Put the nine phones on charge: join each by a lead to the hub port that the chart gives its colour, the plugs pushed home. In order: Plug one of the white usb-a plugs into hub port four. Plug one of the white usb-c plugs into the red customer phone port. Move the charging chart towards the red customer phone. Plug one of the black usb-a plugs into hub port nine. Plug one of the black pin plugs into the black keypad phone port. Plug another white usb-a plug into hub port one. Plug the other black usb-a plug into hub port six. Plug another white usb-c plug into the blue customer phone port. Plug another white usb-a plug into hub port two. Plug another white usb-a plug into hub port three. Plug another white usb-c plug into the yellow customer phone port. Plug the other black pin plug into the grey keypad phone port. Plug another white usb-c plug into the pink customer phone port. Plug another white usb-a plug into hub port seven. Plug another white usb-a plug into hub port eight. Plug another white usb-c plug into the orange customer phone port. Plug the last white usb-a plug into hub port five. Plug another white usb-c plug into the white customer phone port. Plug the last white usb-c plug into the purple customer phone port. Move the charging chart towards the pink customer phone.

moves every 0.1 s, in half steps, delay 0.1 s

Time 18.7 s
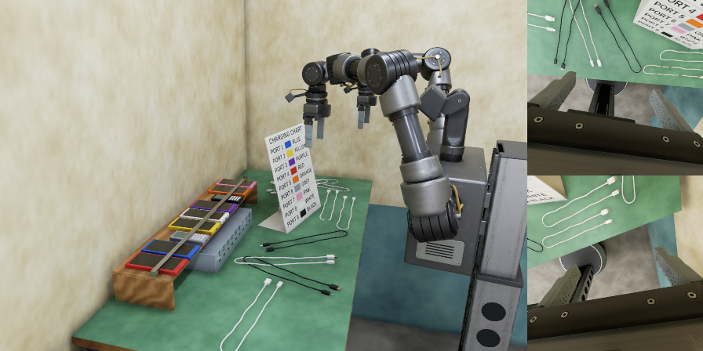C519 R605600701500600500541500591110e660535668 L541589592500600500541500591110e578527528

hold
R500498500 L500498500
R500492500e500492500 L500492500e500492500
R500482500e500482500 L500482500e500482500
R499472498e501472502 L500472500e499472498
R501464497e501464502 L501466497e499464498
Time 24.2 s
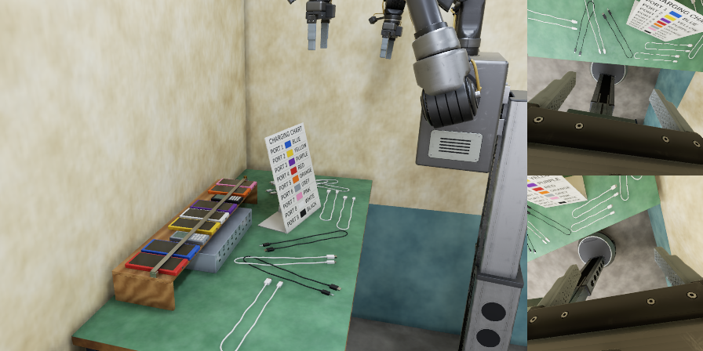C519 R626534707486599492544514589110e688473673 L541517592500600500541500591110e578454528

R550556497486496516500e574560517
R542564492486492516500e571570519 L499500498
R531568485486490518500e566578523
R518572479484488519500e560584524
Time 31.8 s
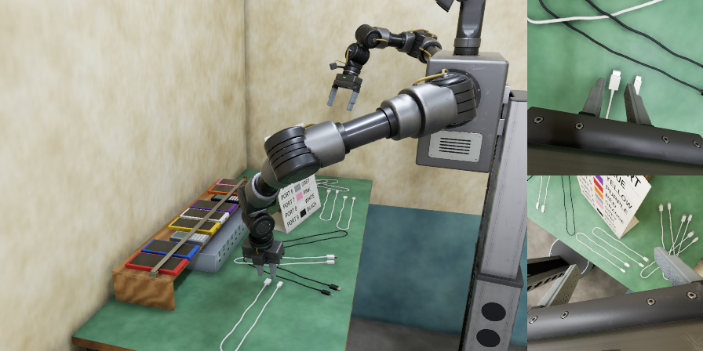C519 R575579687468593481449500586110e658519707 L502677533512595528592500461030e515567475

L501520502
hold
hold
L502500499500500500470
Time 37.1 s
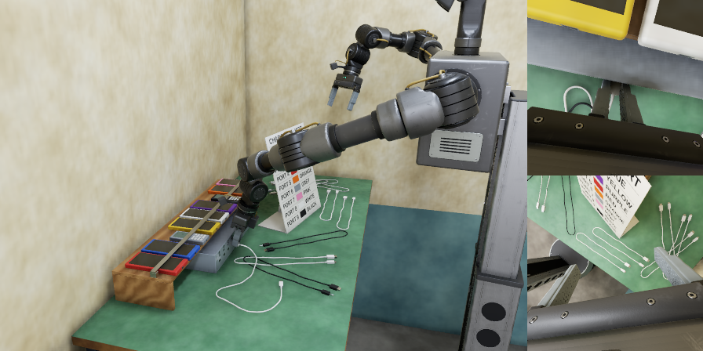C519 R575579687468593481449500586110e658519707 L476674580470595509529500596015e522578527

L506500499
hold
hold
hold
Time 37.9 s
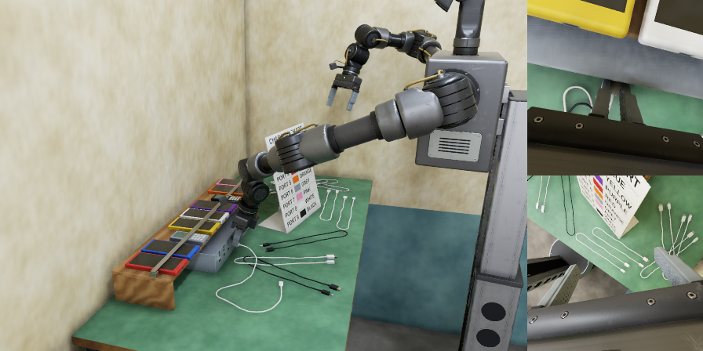C519 R575579687468593481449500586110e658519707 L476674580470595509528500596015e522578526

hold
hold
hold
hold
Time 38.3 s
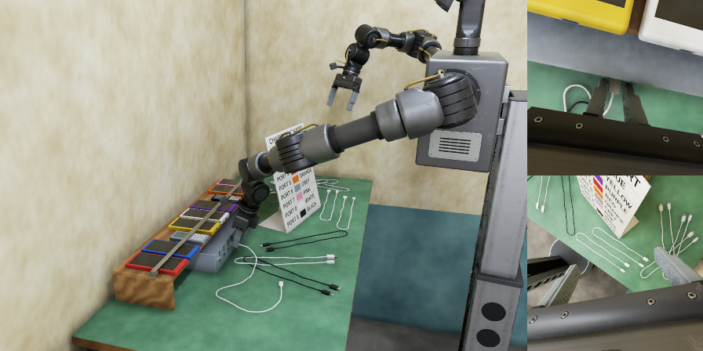C519 R575579687468593481449500586110e658519707 L477674580470595509528500596024e522578526

L503484498
L508456495500502500500e476468470
L520436478500512500500e462454439
L539434452500532500505e455452398
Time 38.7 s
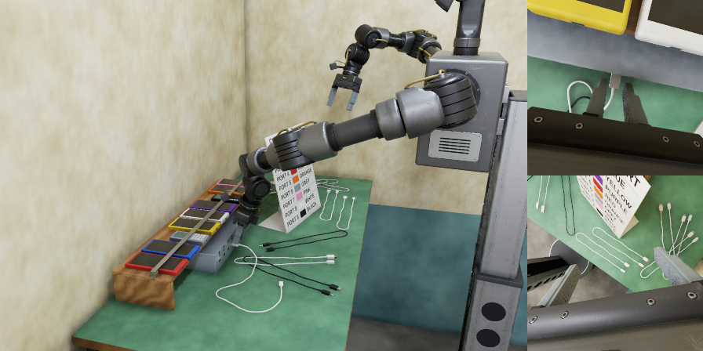C519 R575579687468593480449501586110e658519707 L479667579470595510532500595024e518573520

L556454423500554500500e460460365
L564478399502572499500e472470345
L569500388501580497497e489478347
L571506387499584498500e502478355
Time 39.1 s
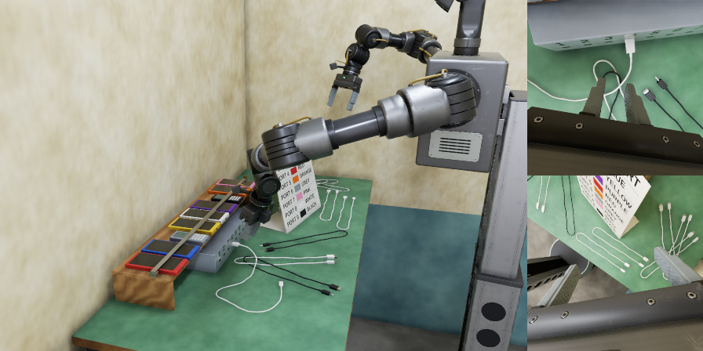C519 R575578687468593480449500586110e658519707 L491661561477595522570500572029e512566491

L574506388499586498500e511476363
L574504388499586498507e519476375
L570514393501580497500e525484393
L561530405502570499500
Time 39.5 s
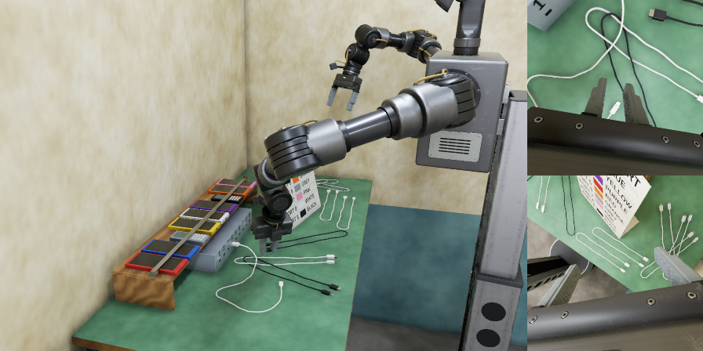C519 R575579687468593480449500586110e658519707 L506662539493595530598500521026e516562466

L545548429502550499500
L522558463500526500500
L505550490
L500526500
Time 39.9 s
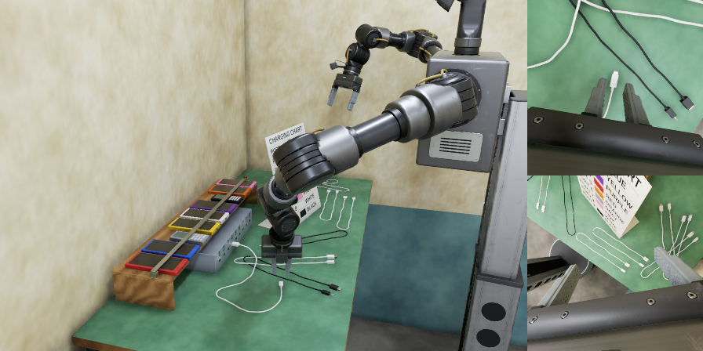C519 R575578687468593481449500586110e658519707 L512673529501595531600500497026e519566460

L501506502
hold
hold
L500514500
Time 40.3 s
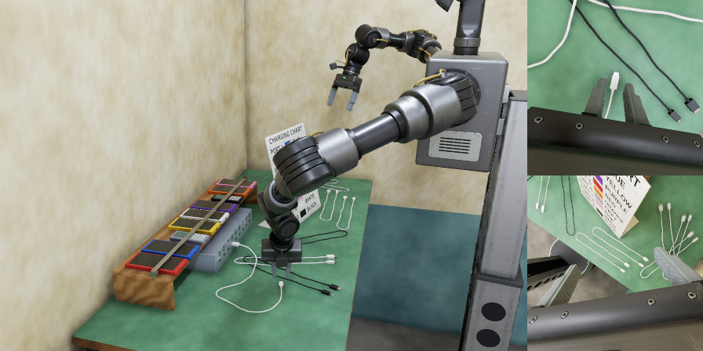C519 R575579687468593481449500586110e658519707 L512673529501595531600500497026e519567461

L501530502499498498500
L502536503497498499500
L501532502
L500520500
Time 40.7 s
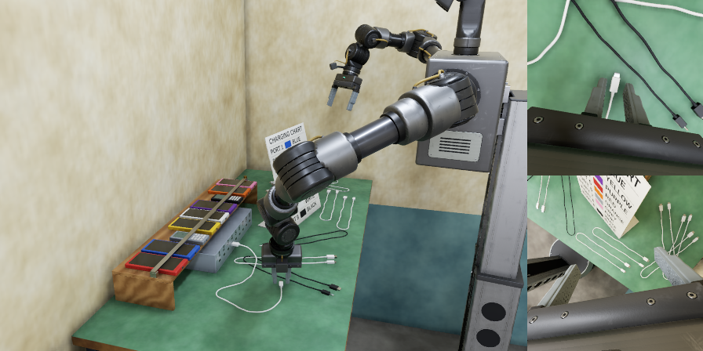C519 R575579687468593481449500586110e658519707 L512680530501595530600500498026e520571463

hold
hold
L502500499500500500474
L500500500
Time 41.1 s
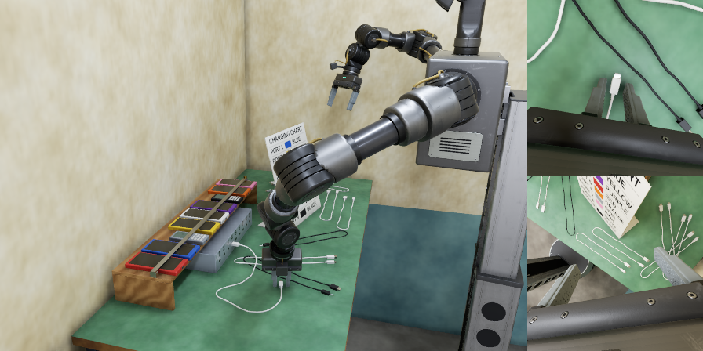C519 R575578687468593481449500586110e658519707 L512681530501595530600500498022e520572464

hold
hold
L500494500
L500468500e495478492
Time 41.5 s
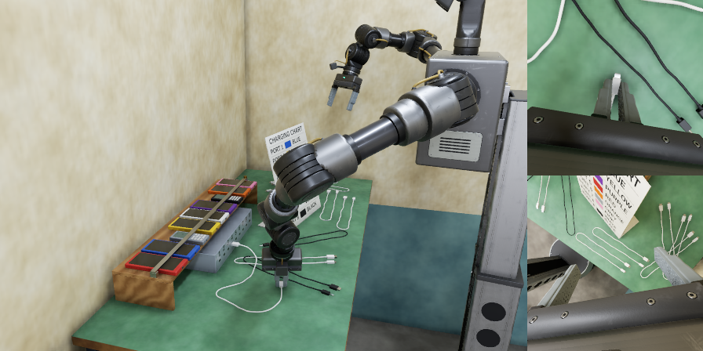C519 R575579687468593481449500586110e658519707 L512680530501595530600500498011e520572464

L500440500e493458481
L500426500502500499500e493454478
L500434500e496458479
L501458502
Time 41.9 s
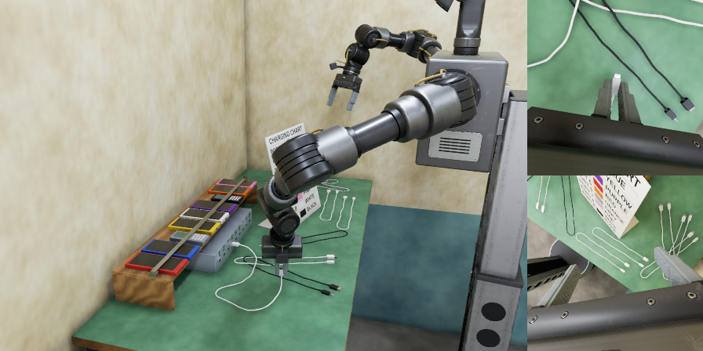C519 R575579687468593481449500586110e658519707 L512667530501595531600500499011e519563459

L500486500500500500500
L500500500
hold
hold
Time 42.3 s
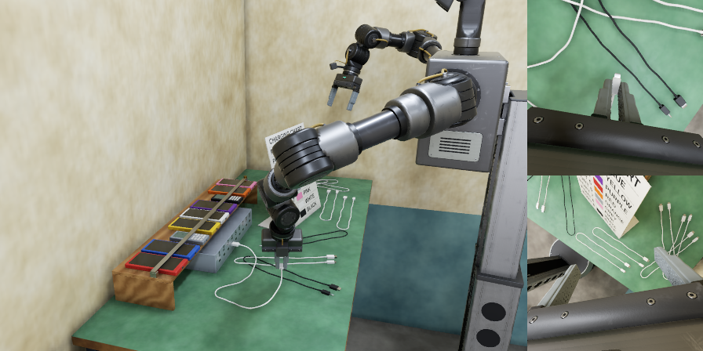C519 R575579687468593481449500586110e658519707 L512666530501595531600500499011e519562459

L472490489500480500500
L440480479500456500500
L406468467501434502500
L387464459501422502500
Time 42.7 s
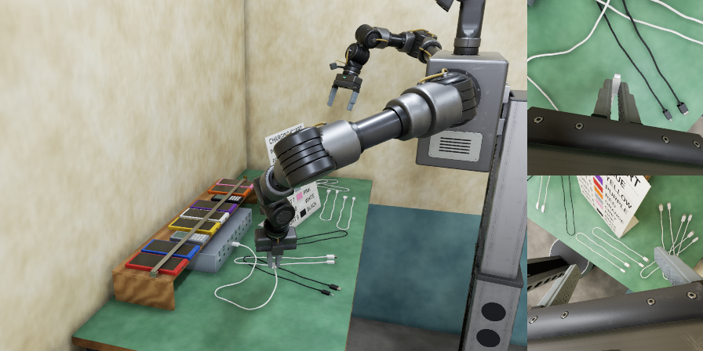C519 R575579687468593481449500586110e658519707 L501662526492595530597500525011e520560455

L376460457501414502500e500476488
L377460454500412500500e493478504
L377460454498412501500e489482516
L380464455498416501500e485488528
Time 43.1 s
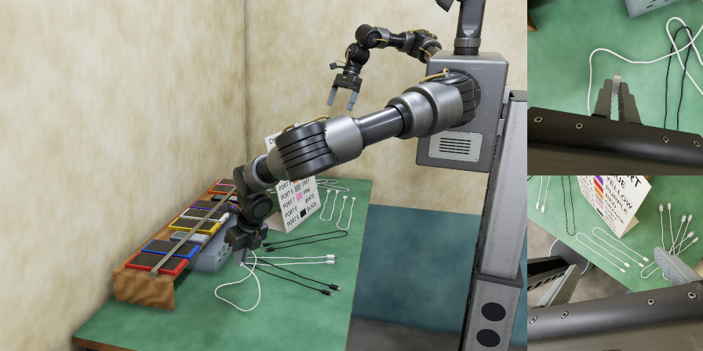C519 R575578687468593481449500586110e658519707 L477654516476595521564500576011e519556455

L384480466499428503500e481498545
L398500481501448502500e478508559
L422522497498470501500e483520563
L448532507e487526558
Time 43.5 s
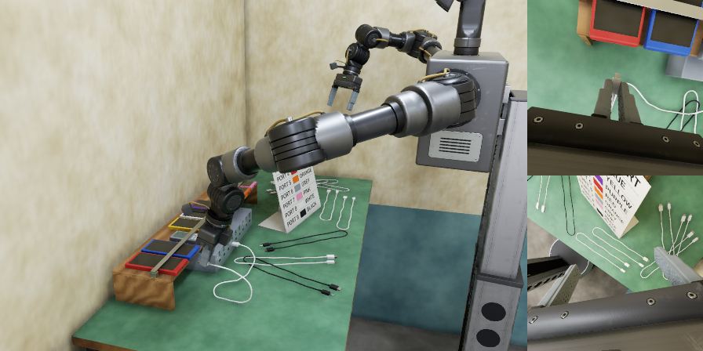C519 R575579687468593481449500586110e658519707 L456653511470595510530500595011e515557466

L473526510
hold
hold
hold
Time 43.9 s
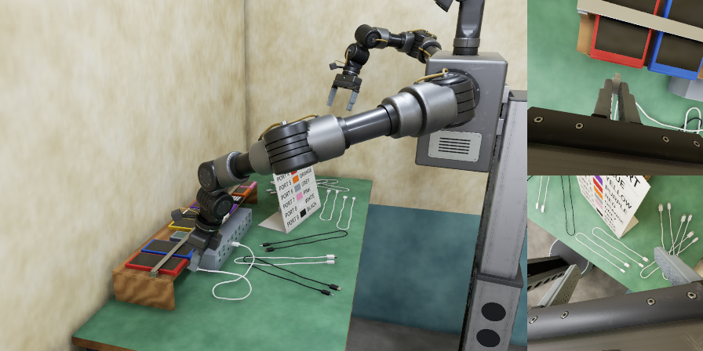C519 R575579687468593481449500586110e658519707 L452656512469595509529501596011e514560470

hold
hold
hold
hold
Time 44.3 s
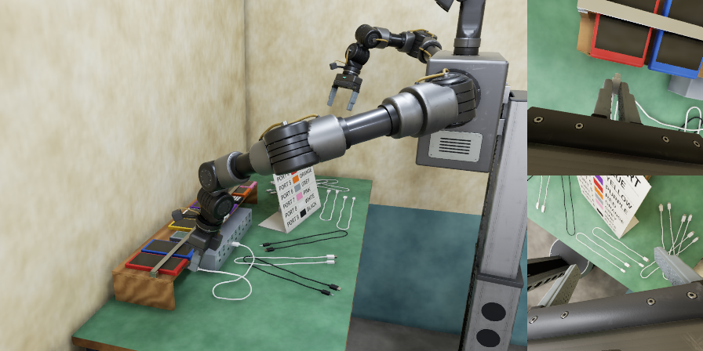C519 R575579687468593481449500586110e658519707 L452656512469595509529501596011e514560470

L500500500
hold
hold
hold
L493500497
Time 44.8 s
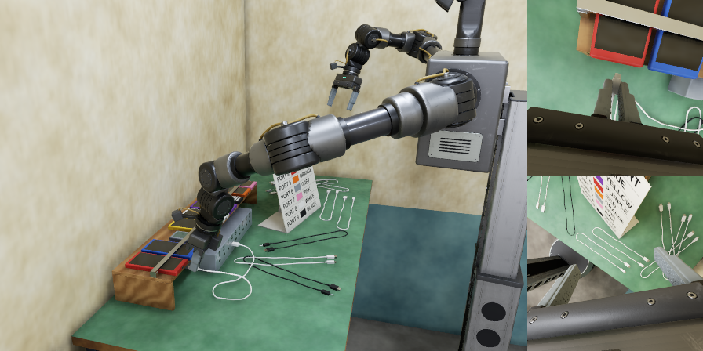C519 R575579687468593481449500586110e658519707 L452656512469595509529501596011e514560471

L487500494502498499500
L485500495
L487500501
L488500503
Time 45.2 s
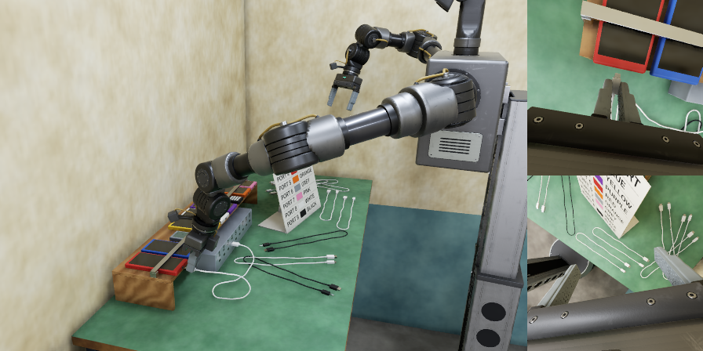C519 R575579687468593481449500586110e658519707 L449656512470595510529499596011e514560472

L488500503
L488500503
L484500505
L482500504
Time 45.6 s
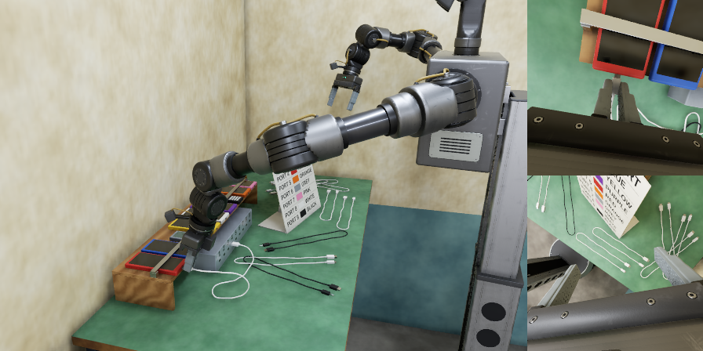C519 R576578687468593481449500586110e658519707 L448656512471595509529500596011e513561475

L478500507
hold
hold
L496500500
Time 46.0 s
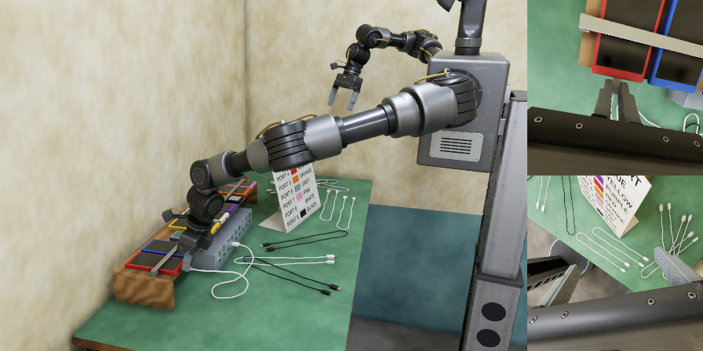C519 R576578687468593481449500586110e658519707 L447656512471595509529500596011e513561477

L503500498
L505500497
hold
hold
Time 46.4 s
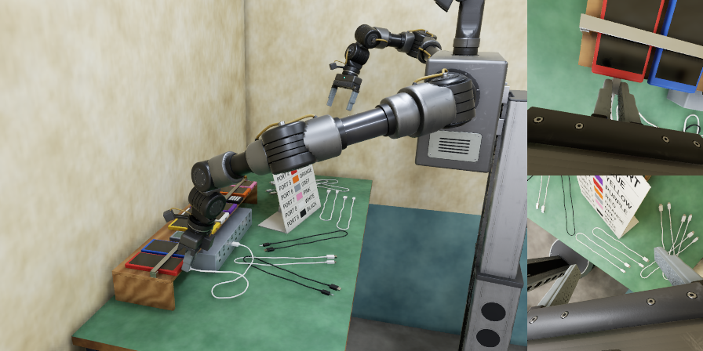C519 R575579687468593481449500586110e658519707 L447656512469595510529500596011e513561475

L504500500499500498514
L504500500499500498509
hold
hold
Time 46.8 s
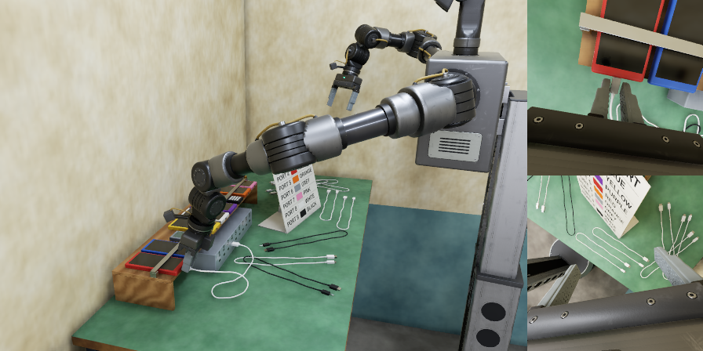C519 R575579687468593481449500586110e658519707 L447656512470595509529500596020e513561475

L502494499
L506472499
L512448500500502500500
L524428516503508501500
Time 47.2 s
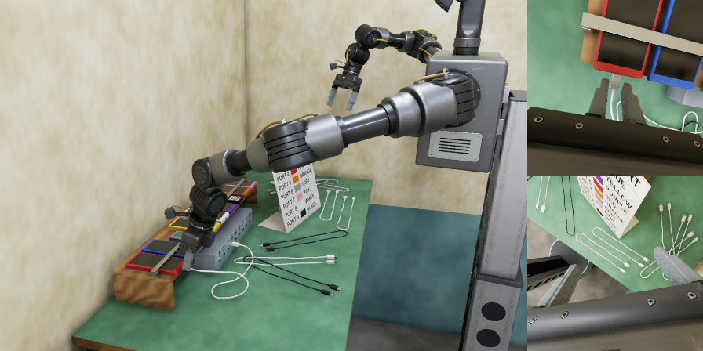C519 R575579687468593481449500586110e658519707 L449651512470595509529500596020e513558472

L534424535503516501500e499450472
L547432567504526500500
L556448590506536499500
L560458604508540497500
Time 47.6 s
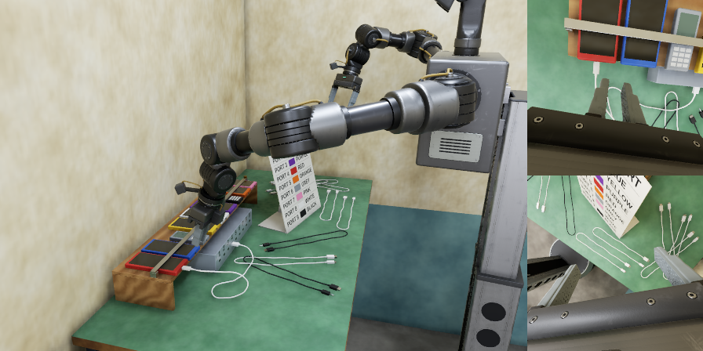C519 R575578687468593481449500586110e658519707 L457637524472594517545497589020e513550468

L558460605508540497500
L559460607508542497500e489478535
L562460603505542497500e489478542
L563460605507542496500e487478551
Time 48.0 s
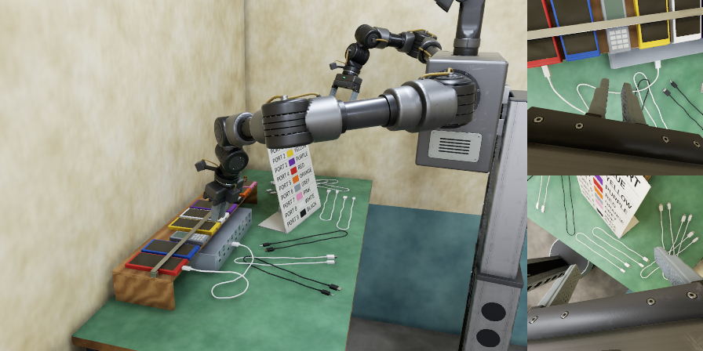C519 R575579687468593481449500586110e658519707 L469629546480594529568493572020e511546474

L562460603507540496500e490482551
L559462598507538496500e490478556
L554464591504536495500e493482556
Re502496499 L544470574505530497500e496486550
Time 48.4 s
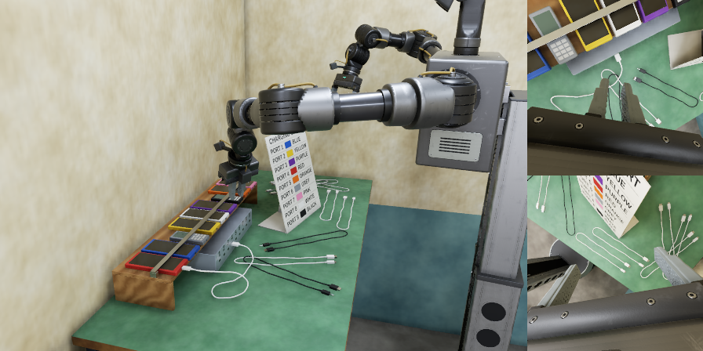C519 R575578687468593481449500586110e658519707 L481621566491593537585488551020e509542485

L536480553503522498500
L519484531503512498500
hold
hold
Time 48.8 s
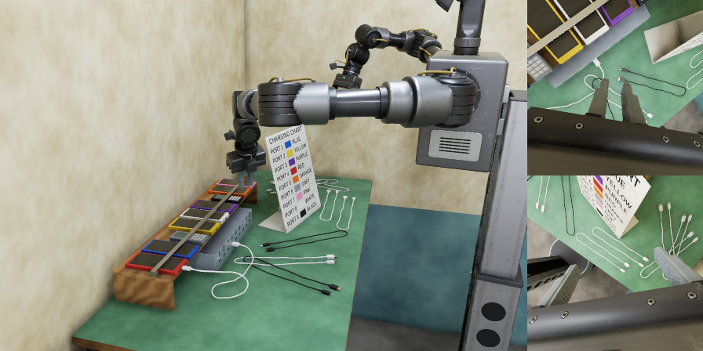C519 R575579687468593481449500586110e658518707 L486618574497592539590486541020e509541490

hold
hold
hold
hold
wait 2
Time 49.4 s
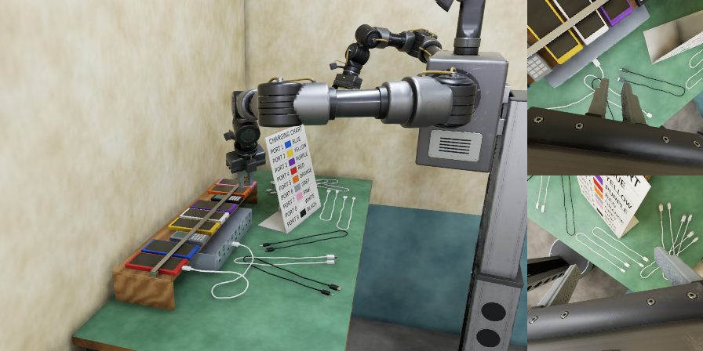C519 R575579687468593481449500586110e658518707 L486618574497592539590486541020e509541490

B504500495
B515500481
L499500503 B529499462
R495506510 L495504510 B537498451
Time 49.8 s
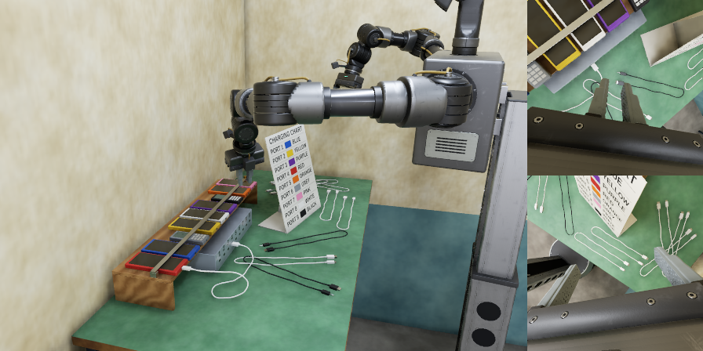C519 R579577691467593483454500589110e661518708 L483618583498592540592486537020e500541500

B538498452
B528499466
B514500484
R509488480 L510490482
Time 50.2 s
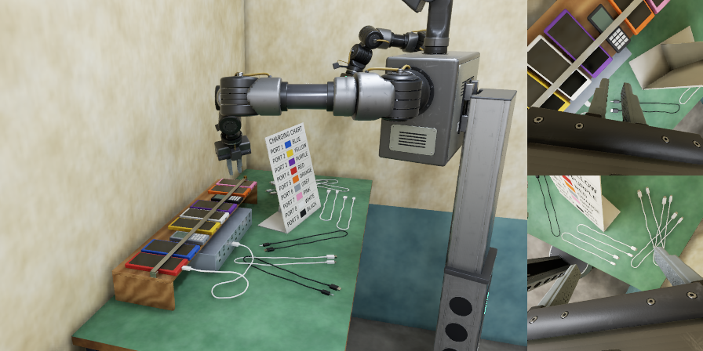C519 R581580708466593485463502593110e668518711 L474620610504592538595485527020e486541522

L513488475
hold
hold
hold
